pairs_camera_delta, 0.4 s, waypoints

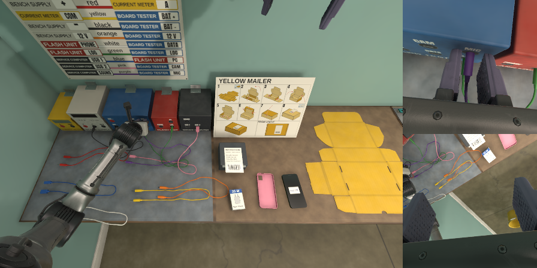R 172 -224 329, 0 48 88, 90 38 -21, 94. L -274 -49 837, 0 -32 95, 100 1 0, 22. Base. Camera 823, 0 -48 -88

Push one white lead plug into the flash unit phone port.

R: position x=+0 y=+0 z=+0 | L: position x=-8 y=+10 z=-23 rotation rx=-0.1 ry=-1.0 rz=-1.8 | base forward=+0 left=+0 turn_left=+0.0
